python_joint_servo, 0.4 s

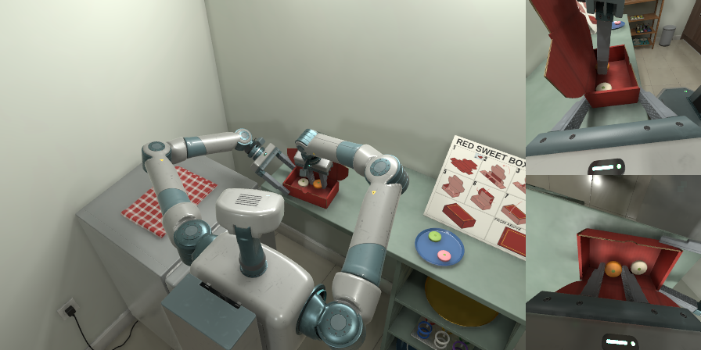R joints 109 -7 -109 78 -81 71 -102, 632 168 40, 24 1 -97, -8 100 -1, 40. L joints 91 65 -104 95 149 -53 97, 603 263 19, 7 -85 -53, -100 -9 1, 103. Torso joints 629. Base. Camera -424 -481 1316, 54 47 -70, 58 -81 -9
right.servo_j([1.902, -0.129, -1.899, 1.357, -1.410, 1.245, -1.774])
right.gripper.move(0.040)
left.servo_j([1.582, 1.131, -1.818, 1.653, 2.605, -0.931, 1.691])
left.gripper.move(0.103)
torso.move(0.629)
base.move(0.000, 0.000, 0.000)

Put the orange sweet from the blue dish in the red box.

right.servo_j([1.877, -0.135, -1.926, 1.367, -1.438, 1.210, -1.751])
right.gripper.move(0.038)
left.servo_j([1.581, 1.131, -1.818, 1.652, 2.606, -0.932, 1.690])
left.gripper.move(0.102)
